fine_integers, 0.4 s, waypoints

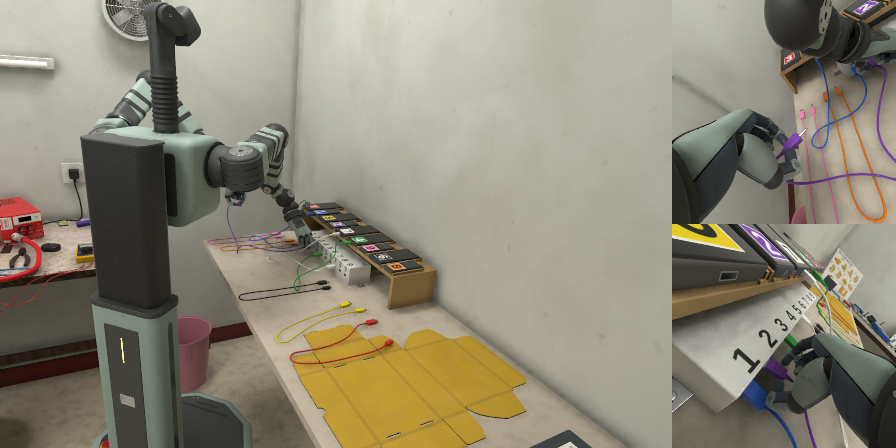R 458 -263 24, 12 -17 -98, -67 -74 5, 13, tips 11 21 89, 15 56 92, 6 38 53, -8 36 47. L 449 17 142, -7 -19 -98, -94 35 0, 3, tips 16 -27 90, 16 -48 91, 6 -38 53, -8 -36 47. Base. Camera -927 -758 647, 91 26 -33, 30 -95 8
45795,-26341,2386,28141,-10774,2654,1331,1146,2097,8928,1489,5561,9199,571,3814,5293,-816,3581,4698,44878,1675,14223,16997,-24393,1726,292,1574,-2708,9010,1598,-4757,9147,565,-3764,5282,-826,-3638,4669,0,0,0

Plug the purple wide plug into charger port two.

45743,-25859,2227,27531,-10899,4173,1708,1291,1755,9053,1493,5563,9183,573,3816,5284,-811,3510,4752,44947,1702,14145,16995,-24387,1717,0,1774,-3408,8810,1729,-4080,8758,564,-3766,5273,-824,-3641,4661,0,30,6
